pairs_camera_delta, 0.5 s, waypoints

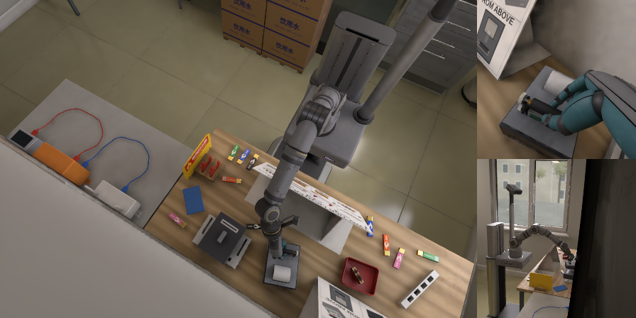R 162 323 1040, 44 34 83, -21 94 -28, 4, tips 13 28 104, 13 52 105, 5 38 53. Base. Camera 1175, 1 -40 -92

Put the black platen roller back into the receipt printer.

position x=+0 y=+3 z=+6 rotation rx=+0.0 ry=+0.0 rz=+0.1 grip=-4 thumb thumb_x=+1 thumb_y=+10 thumb_z=-3 index index_x=+1 index_y=-10 index_z=-3 middle middle_x=+0 middle_y=+0 middle_z=+0 | base forward=+0 left=+0 turn_left=+0.0
